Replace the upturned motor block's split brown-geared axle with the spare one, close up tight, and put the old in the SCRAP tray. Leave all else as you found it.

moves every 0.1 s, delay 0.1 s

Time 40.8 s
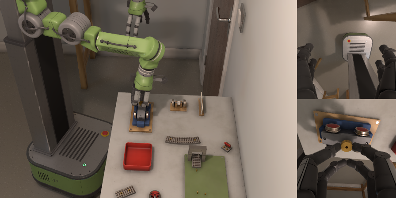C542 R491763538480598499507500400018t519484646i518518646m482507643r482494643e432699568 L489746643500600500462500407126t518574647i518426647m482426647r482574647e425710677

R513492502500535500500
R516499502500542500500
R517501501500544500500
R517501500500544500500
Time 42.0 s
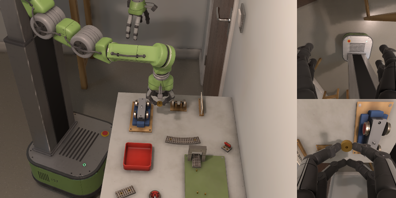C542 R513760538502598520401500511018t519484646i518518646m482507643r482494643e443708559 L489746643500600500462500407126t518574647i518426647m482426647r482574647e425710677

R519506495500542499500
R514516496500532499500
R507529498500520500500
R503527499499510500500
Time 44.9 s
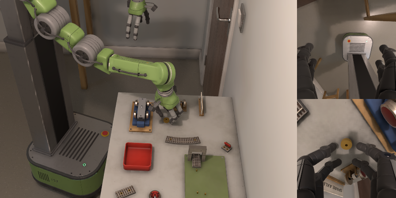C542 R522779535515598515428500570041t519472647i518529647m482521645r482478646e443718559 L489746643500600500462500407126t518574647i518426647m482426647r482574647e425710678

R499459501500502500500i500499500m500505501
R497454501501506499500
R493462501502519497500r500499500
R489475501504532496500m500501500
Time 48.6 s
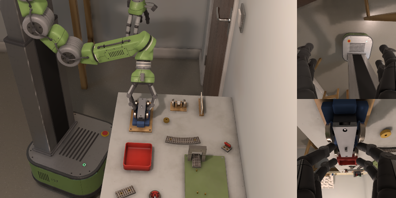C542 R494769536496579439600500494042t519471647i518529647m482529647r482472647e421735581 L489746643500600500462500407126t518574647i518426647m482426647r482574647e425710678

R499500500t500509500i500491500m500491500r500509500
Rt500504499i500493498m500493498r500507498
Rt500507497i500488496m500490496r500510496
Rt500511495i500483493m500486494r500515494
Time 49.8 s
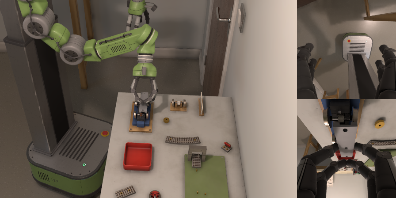C542 R497760535496579439600500494025t519480647i518520646m482507642r482494642e425733581 L489746643500600500462500407126t518574647i518426647m482426647r482574647e425710678

R543497489
R541500490
R532500493
R521500495
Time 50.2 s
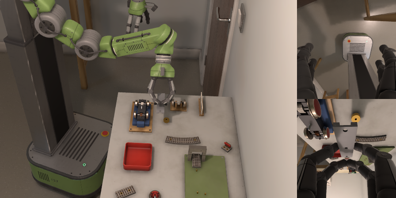C542 R515758531495579439600501494025t519480647i518520646m482507642r482494642e441725578 L489747643500600500462500407126t518574647i518426647m482426647r482574647e425710677

R510499498
R503499499
hold
R499500500501500500500
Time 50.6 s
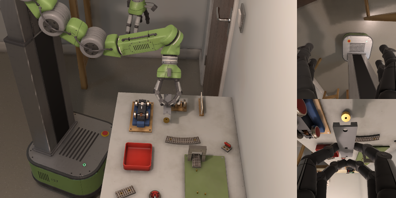C542 R519758530496579439600501494025t519480647i518520646m482507642r482494642e446721577 L489746643500600500462500407126t518574647i518426647m482426647r482574647e425710678

hold
hold
R499504500
R498509500
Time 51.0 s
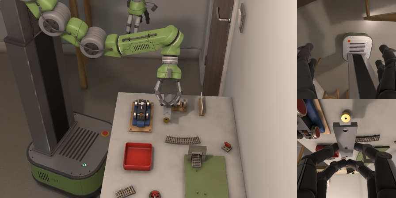C542 R519759530496580439600501494025t519480647i518520646m482507642r482494642e446721577 L489747643500600500462500407126t518574647i518426647m482426647r482574647e425710678

R498517500
R499523500
R499528500
R500529501500500500500
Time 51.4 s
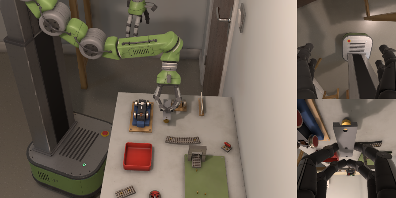C542 R519767530495579439600501494025t519480647i518520646m482507642r482494642e446722577 L489746643500600500462500407126t518574647i518426647m482426647r482574647e425710678

R499525501
R499517500500500500500
R499511500
R498507500
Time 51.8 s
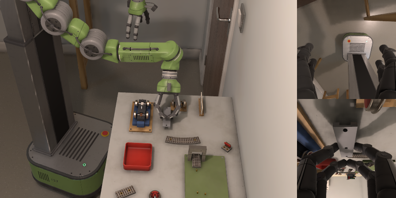C542 R519777530495579439600502493025t519480647i518520646m482507642r482494642e446723577 L489746643500600500462500407126t518574647i518426647m482426647r482574647e425710678

R499503500
hold
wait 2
Rt500506498i500491498m500498500r500502500
Rt500499500i500499500m500499500r500501500
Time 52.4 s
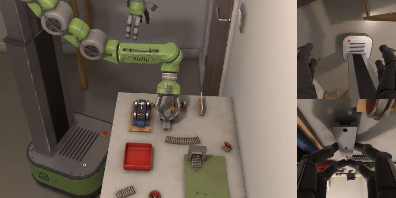C542 R519778530495579439600502494025t519480647i518520646m482507642r482494642e446723577 L489746643500600500462500407126t518574647i518426647m482426647r482574647e425710678

Ri500501500m500501500r500499500
Rt500499500i500501500m500502500r500498500
Rt500499500i500502500m500503500r500497500
Rt500497500i500502500m500503500r500497500
R498496500t500492499i500508499m500514502r500485502
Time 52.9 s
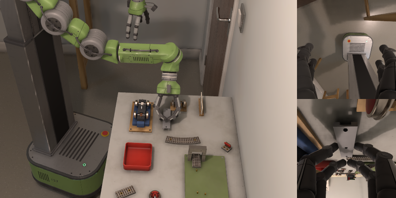C542 R519778530495579439600502494029t519477647i518523647m482509642r482492642e446723577 L489746643500600500462500407126t518574647i518426647m482426647r482574647e425710678

R498490500t500487500i500513500m500522504r500478504
R499481500t500484500i500517500m500526503r500474503
R498472500i500513500m500521502r500480502
R494462501i500507500r500487501
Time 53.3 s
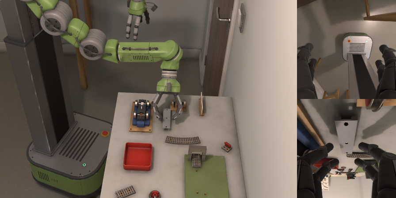C542 R519774530495579440600501494055t519464647i518535647m482529646r482471646e446723577 L489746643500600500462500407126t518574647i518426647m482426647r482574647e425710678

R486459501
R470470502501500500500r500497500
R455485503502500500500
R452496503502500500500m500501500
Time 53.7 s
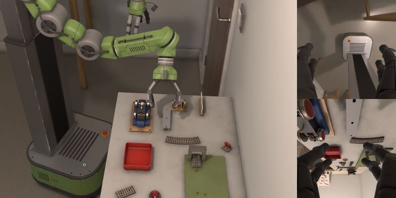C542 R513760530496580440600501494067t519458647i518541647m482541647r482459647e440725578 L489747643500600500462500407126t518574647i518426647m482426647r482574647e425710678

R458501502502501500500
R469503501501501500500
R480502501
R490501501
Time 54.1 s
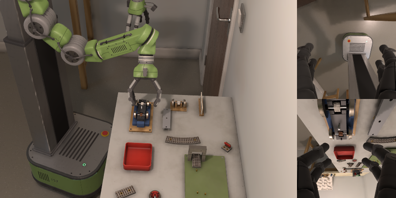C542 R496759531497582442600500495067t519458647i518541647m482542647r482458647e426732579 L488746643500600500462500407126t518574647i518426647m482426647r482574647e425710678

hold
hold
hold
R498503497501500500500
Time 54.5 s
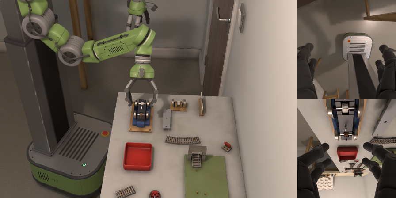C542 R494759531497582442600500494067t519458647i518541647m482542647r482458647e424733579 L489747643500600500462500407126t518574647i518426647m482426647r482574647e425710677

R498507494
R499514492
R499518492
R499519494
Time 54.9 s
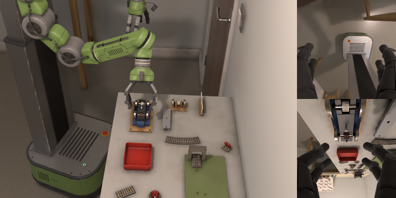C542 R494763529496582443600500494067t519458647i518541647m482542647r482458647e423733578 L489746643500600500462500407126t518574647i518426647m482426647r482574647e425710678

R499518497
R499514500
R499509500
R499504500
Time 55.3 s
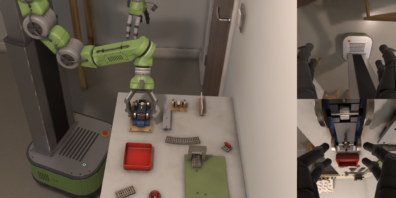C542 R494770527496582443600500494067t519458647i518541647m482542647r482458647e422735578 L489746643500600500462500407126t518574647i518426647m482426647r482574647e425710678

hold
hold
hold
Rt499506500i500494500m500494500r500506500
Rt499511500i500489500m500489500r500511500
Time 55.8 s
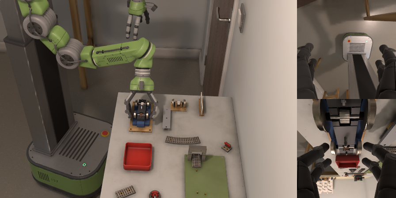C542 R494772527496582443600500494067t519458647i518541647m482542647r482458647e422735578 L489746643500600500462500407126t518574647i518426647m482426647r482574647e425710678

Rt500512500i500488500m500488500r500512500
Rt500502500i500497500m500497500r500503500
Rt500505498i500490498m500493498r500507498
Rt500511497i500482495m500486496r500514496
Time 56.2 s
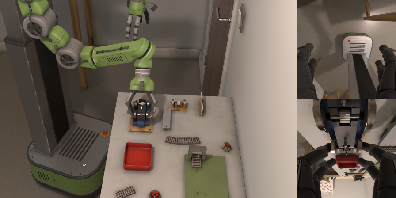C542 R494771527497582443600500494053t518466647i518535647m482532647r482468647e422735578 L489746643500600500462500407126t518574647i518426647m482426647r482574647e425710678

Rt500514496i500479494m500483495r500517495
Rt500517496i500477494m500485496r500515496
R499497501t500518496
R499494501m500496500r500504500
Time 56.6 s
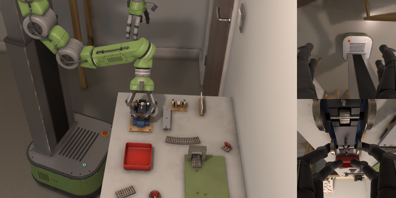C542 R494772527496582443600500494050t518467646i518533646m482514642r482486642e422735578 L489746643500600500462500407126t518574647i518426647m482426647r482574647e425710678

R499489500
R499484500
R499476496500498500500
R499468488500494500500
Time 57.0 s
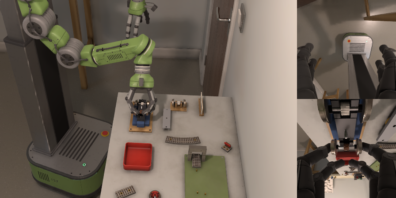C542 R494767527497582443600500495050t518467646i518533646m482512642r482488642e422735578 L489746643500600500462500407126t518574647i518426647m482426647r482574647e425710678

R499471475500488499500
R498484459500480500500
R497496448500475500500
R497501444500473500500
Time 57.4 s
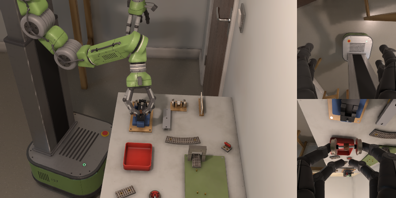C542 R494757514509582444599500517050t518467646i518533646m482512642r482488642e421734574 L489746643500600500462500407126t518574647i518426647m482426647r482574647e425710678

R497502445499473499500
R498502445499473499500
R498506450500475499500
R498512458500479499500
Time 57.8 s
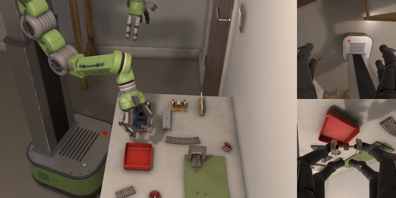C542 R494759491530582452585500553050t518467646i518533646m482512642r482488642e417734566 L489746643500600500462500407126t518574647i518426647m482426647r482574647e425710677

R498516472499486499500
R498517488499493499500
R499512498
R499505502500500500500
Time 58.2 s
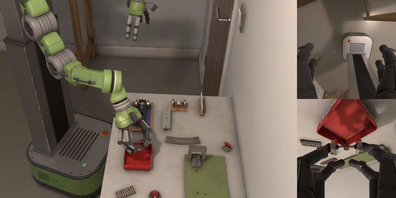C542 R493766481539582458574499567050t518467646i518533646m482512642r482488642e416734560 L489746643500600500462500407126t518574647i518426647m482426647r482574647e425710678

hold
hold
hold
R500503501
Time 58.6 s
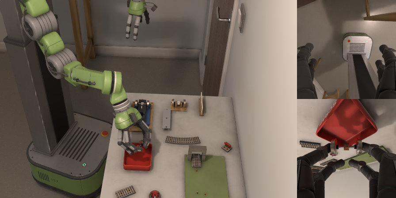C542 R493766481539582458574499567050t518467646i518533646m482512642r482488642e416734560 L489746643500600500462500407126t518574647i518426647m482426647r482574647e425710678

R500508501499501501500
R500513501
R500517501
R499517501
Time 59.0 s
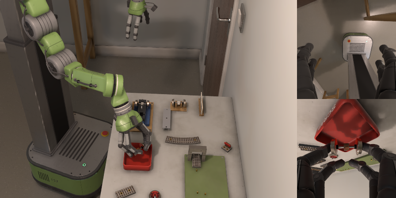C542 R494771481537582457575501566050t518467646i518533646m482512642r482488642e416735560 L489746643500600500462500407126t518574647i518426647m482426647r482574647e425710678

R499515501
R499511501
R499507501
R499503501
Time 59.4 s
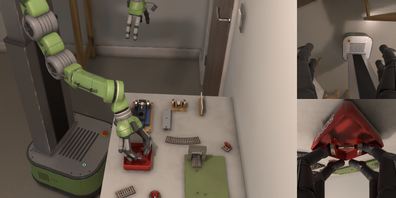C542 R494777481537582457575501566050t518467646i518533646m482512642r482488642e415736561 L489746643500600500462500407126t518574647i518426647m482426647r482574647e425710678

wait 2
Rt500512498i500482497
R500499501t500504499i500494499
Rt500499500i500501500m500501500
Rt500499500i500501500m500502500r500498500
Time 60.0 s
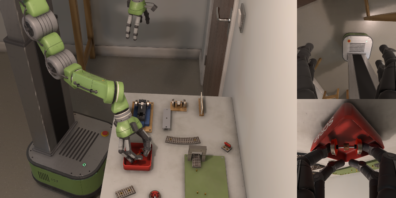C542 R494778481537582457575501566052t518466646i518534647m482512642r482488642e415736561 L489746643500600500462500407126t518574647i518426647m482426647r482574647e425710678

Rt500499500i500502500m500503500r500497500
Rt500498500i500502500m500503500r500497500
R499495501t500495500i500505500m500509502r500491502
R499489501t500492500i500508500m500520504r500480504
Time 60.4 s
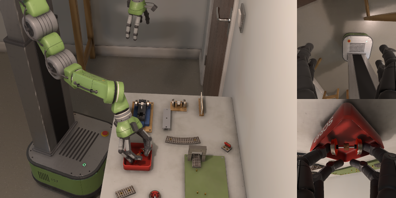C542 R494777481537582457575501566057t518464646i518537647m482515642r482485642e415736561 L489746643500600500462500407126t518574647i518426647m482426647r482574647e425710678

R499479500t500495500i500505500m500521504r500479504
R500471502t500499500i500501500m500516502r500484502
R505463509500503501500t500502500i500498500m500509501r500491501
R511463520502506502500
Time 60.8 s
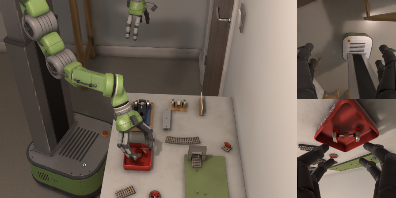C542 R494768482537582457575501566067t518458646i518542647m482536646r482464646e416735561 L489746643500600500462500407126t518574647i518426647m482426647r482574647e425710678

R518474532503510502500r500497500
R524488542504513503500
R527497547505515503500m500501500
R527499547505515503500
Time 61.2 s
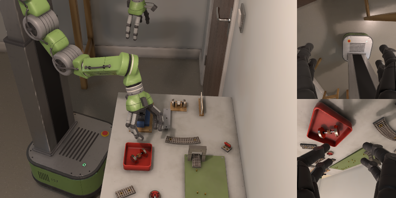C542 R502759496527585456584501554065t518460646i518540647m482539647r482460647e422732563 L489746643500600500462500407126t518574647i518426647m482426647r482574647e425710678

R526499547505515503500
R526499547505515502500
R526500547506515501500
R525500547506515501500
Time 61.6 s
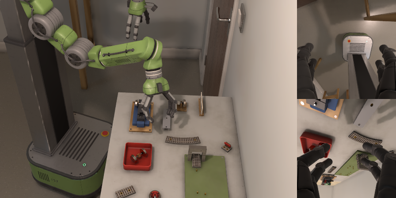C542 R513759516514589457594501533065t518460646i518540647m482539647r482460647e433727568 L489746643500600500462500407126t518574647i518426647m482426647r482574647e425710678

R525499546506514501500
R525499547506514501500
R525500546506514501500
R524500546506514500500
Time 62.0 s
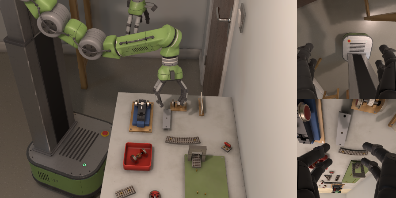C542 R524760536504593463599501512065t518460646i518540647m482539647r482460647e446720573 L489746643500600500462500407126t518574647i518426647m482426647r482574647e425710678

R521504541505513499500
R516509533504510499500
R509513519503506500500
R502514506
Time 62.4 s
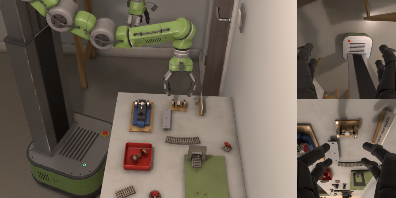C542 R533763552498595468600501494065t518460646i518540647m482539647r482460647e457712578 L489747643500600500462500407126t518574647i518426647m482426647r482574647e425710678

R499509500
hold
hold
hold
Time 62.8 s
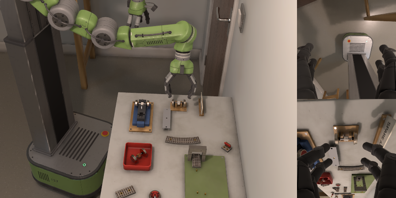C542 R533766553497595469600501494065t518460646i518540647m482539647r482460647e458711579 L489746643500600500462500407126t518574647i518426647m482426647r482574647e425710678

R498503498500500499500t500498500i500502500m500503500r500498500
R498507496
R498513494500499499500m500502500
R498516492
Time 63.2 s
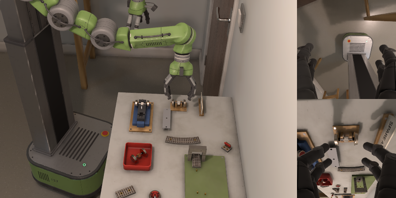C542 R533768552498595469600500494067t518458646i518542647m482541647r482459646e457712578 L489746643500600500462500407126t518574647i518426647m482426647r482574647e425710678

R497518494
R498516497
R499512500
R499508500
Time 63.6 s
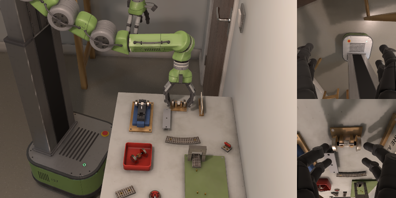C542 R532776550498595469600500494068t518458646i518542647m482542647r482459646e456713577 L489746643500600500462500407126t518574647i518426647m482426647r482574647e425710678

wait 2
R499499500
hold
Rt500503500i500497500m500497500r500503500
Rt500508500i500492500m500492500r500508500
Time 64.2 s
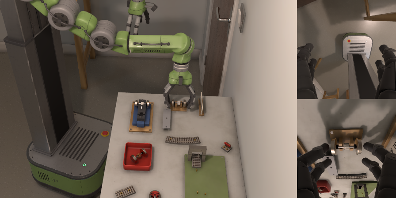C542 R532777550499595469600500494068t518458646i518542647m482542647r482459646e456713577 L489746643500600500462500407126t518574647i518426647m482426647r482574647e425710678

Rt500512500i500488500m500488500r500512500
Rt500511500i500488500m500489500r500511500
Rt500502499i500495499m500496499r500504499
Rt500507498i500488497m500491498r500509498
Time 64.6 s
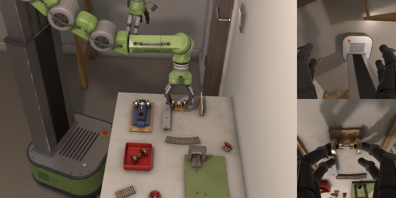C542 R533777550499595469600500494052t518467647i518535647m482531647r482469647e456713577 L489746643500600500462500407126t518574647i518426647m482426647r482574647e425710678

Rt500512497i500480495m500485496r500515496
Rt500514497m500486496r500514496
Rt500518496i500477494m500487496r500513496
R499495500t500518496r500507498
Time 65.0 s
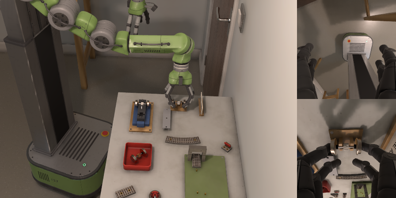C542 R533778550499595469600500494051t518466646i518533646m482518643r482482643e456713577 L489746643500600500462500407126t518574647i518426647m482426647r482574647e425710678

R499491500m500496499
R498486500m500499500r500501500
R498480500
R496468498
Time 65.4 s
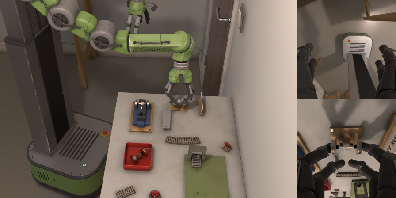C542 R532775550499595469600500494050t518467646i518533646m482511641r482489641e456713577 L489746643500600500462500407126t518574647i518426647m482426647r482574647e425710678

R490462495499500500500
R476468487495500500500
R462479480492500501500
R453490475490500502500
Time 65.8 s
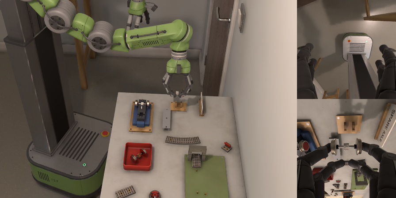C542 R528761547500594466600498495050t518467646i518533646m482511641r482489641e452715577 L489747643500600500462500407126t518574647i518426647m482426647r482574647e425710678

R450496473489501501500
R450499473489501501500
R451500473489501502500
R456505476490501502500
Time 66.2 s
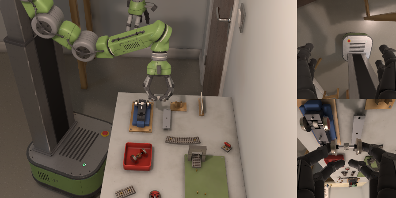C542 R508758536499588453600498495050t518467646i518533646m482511641r482489641e436726577 L489746643500600500462500407126t518574647i518426647m482426647r482574647e425709678

R464510481492500502500
R479514489495500501500
R492515496
R499509499
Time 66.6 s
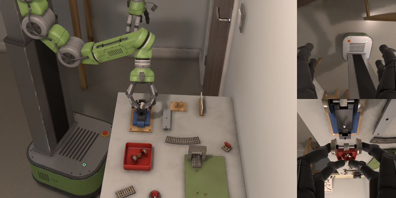C542 R494762528498583444600499495050t518467646i518533646m482511641r482489641e423733577 L489746643500600500462500407126t518574647i518426647m482426647r482574647e425710677

R499503500
R499500501
hold
hold
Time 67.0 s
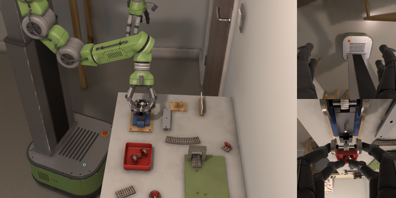C542 R494764527498582443600499495050t518467646i518533646m482511641r482489641e422734578 L489747643500600500462500407126t518574647i518426647m482426647r482574647e425710677

R499503501500500501500
R499507501500501501500
R499509501500501501500
R499510500
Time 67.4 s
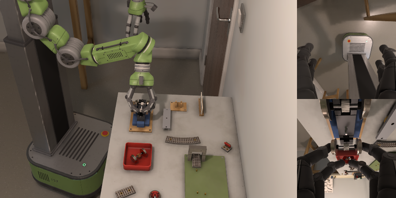C542 R493766528497582443600500494050t518467646i518533646m482511641r482489641e423734578 L489746643500600500462500407126t518574647i518426647m482426647r482574647e425710678

R499509500
R499506500
R499505501
R499505501
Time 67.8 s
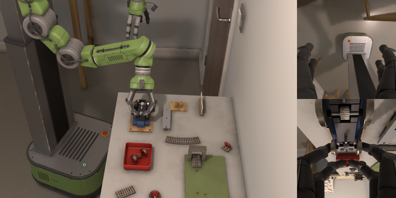C542 R494770528496582443600501494050t518467646i518533646m482511641r482489641e422735578 L489746643500600500462500407126t518574647i518426647m482426647r482574647e425710678

R499503500
hold
hold
Rt500513497i500482496
Rt500504499i500494499
